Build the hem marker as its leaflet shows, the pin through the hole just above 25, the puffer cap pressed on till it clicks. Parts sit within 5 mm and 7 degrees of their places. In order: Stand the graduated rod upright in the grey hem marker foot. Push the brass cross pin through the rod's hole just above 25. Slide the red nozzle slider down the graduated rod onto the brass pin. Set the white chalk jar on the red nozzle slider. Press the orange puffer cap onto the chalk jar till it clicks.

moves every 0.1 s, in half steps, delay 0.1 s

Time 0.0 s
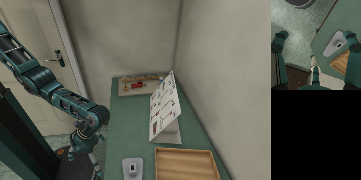C537 R448646330500600500599500510148t500416653i573542653m427542653e409571362

hold
R502498500500494500500t500502501i497498501m503498501
R508496503500486500500t500510503i487492504m513492504
R515492506500472498500t500505500i496498500m504498500
R523488507502458498500t500503499i498499499m502499499
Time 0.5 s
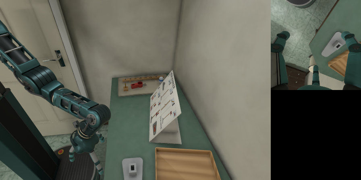C537 R449645331500600500599500517138t500421654i566538655m434538655e409571362

R529482510502446498500t500504498i498499497m502499497
R531474512500440500500t500508499i493496498m507496498
R530468518500440500500t500510499i491495499m509495499
R529462522500440500500t500509500i490494500m510494500
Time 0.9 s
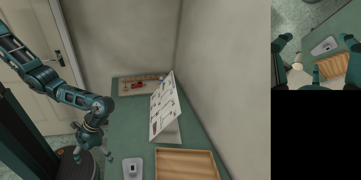C537 R455641333500600501585499553126t500428653i561535652m439535652e410572366

R529458526500438500500t500507500i489494500m511494500
R528452528500438500500t500506500i489494500m511494500
R528450528498440500500t500506500i489494500m511494500
R526450528498440500500t500507500i489494500m511494500
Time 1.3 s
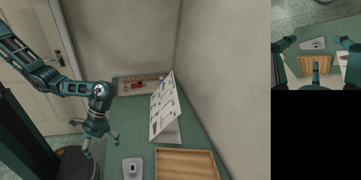C537 R461632338500600501555499584101t500437652i549528652m451528652e408575372

R526452528500438500500t500508500i489494500m511494500
R527452526500438500500t500509500i490494500m510494500
R527452526500440498500t500509500i490494500m510494500
R525452526500442498500t500509500i496498500m504498500
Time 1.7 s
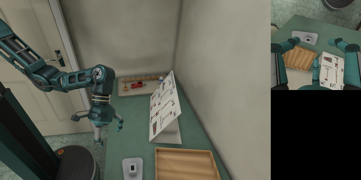C537 R466622344500600500514500599076t500447652i537521652m463521652e407577376

R519460523500452500500t500512500i496498500m504498500
R514470516498466500500t500512500i498499500m502499500
R507484509500482500500t500503499i495497499m505497499
R503494505t500512497i481489494m519489494
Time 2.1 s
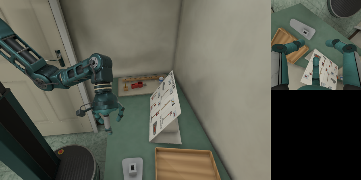C537 R470614348500600500484500599060t500460653i532519652m468519652e406578378

Rt500503500i499500500m501500500
R500500500500500500500t500511498i491495497m509495497
Rt500498502i509505503m491505503
Rt500498501 B500500504
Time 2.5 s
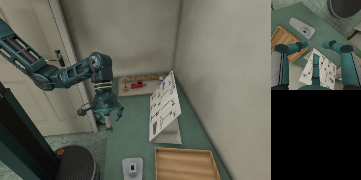C537 R470614348500600500483500598041t500468651i524514650m476514650e406578379

B500500513
B500500527
B500500541
R502500502 B500500554
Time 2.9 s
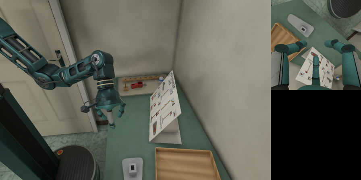C537 R472614356500600500476500597054t500464652i530518653m470518653e407578383

R501500504 B500500564
B500500571
B500500576
B500500580
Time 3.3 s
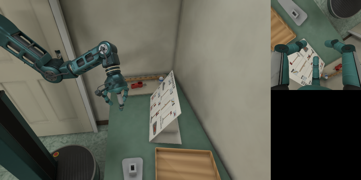C537 R476614380500600500460500592054t500464652i531518653m469518653e407578393

B500500581
R499500502 B500500578
B500500574
R500500500 B500500567
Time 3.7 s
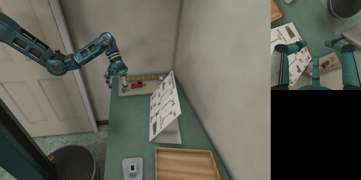C537 R474614412500600500441500581054t500464652i531518653m469518653e404578409

B500500558
B500500545
R500500497 B500500533
R501500496 B500500519
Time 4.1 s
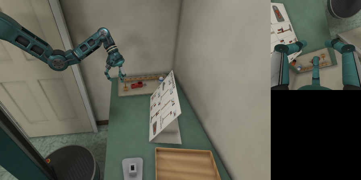C537 R468614433500600500429500570054t500464652i531518653m469518653e399578420

B502500508
B508500504
R501500499 B518500507
B530500514
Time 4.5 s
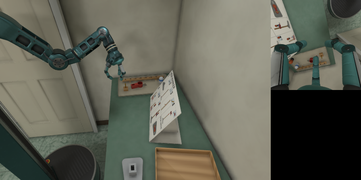C537 R468614437500600500427500568054t500464652i531518653m469518653e399578423

B541501519
B550501524
R505504509 B558501527
B564502529
